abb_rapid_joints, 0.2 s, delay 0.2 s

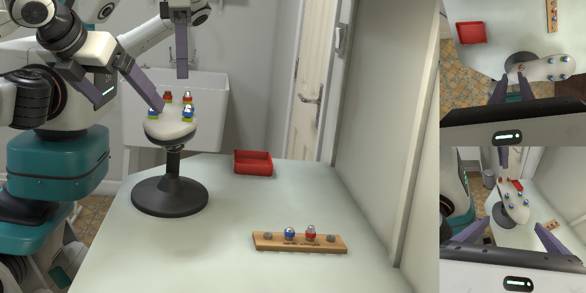R joints 81 121 -41 124 -25 82 -45, 256 -299 250, 38 67 -64, 89 -44 7, 128. L joints 124 15 -70 97 121 -103 -81, 320 -8 260, 11 -15 -98, 9 -98 16, 29. Torso joints 296. Base. Camera 461 -1227 450, -3 96 -28, 100 6 8
T_ROB_R: MoveAbsJ [80.7,121.1,-41.0,124.3,-25.4,82.1,-45.0], vmax, fine, tool0;
T_ROB_R: g_MoveTo 128.0;
T_ROB_L: MoveAbsJ [123.6,15.4,-69.6,96.9,121.2,-103.2,-81.3], vmax, fine, tool0;
T_ROB_L: g_MoveTo 28.5;
Set_torso [296.0];
Set_base [0.0,0.0,0.0];

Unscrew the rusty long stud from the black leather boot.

T_ROB_R: MoveAbsJ [80.7,121.0,-40.8,124.2,-25.4,82.1,-44.9], vmax, fine, tool0;
T_ROB_L: MoveAbsJ [128.6,6.4,-75.0,86.9,127.5,-105.2,-128.0], vmax, fine, tool0;
Set_torso [295.1];
Set_base [-0.1,0.1,0.0];
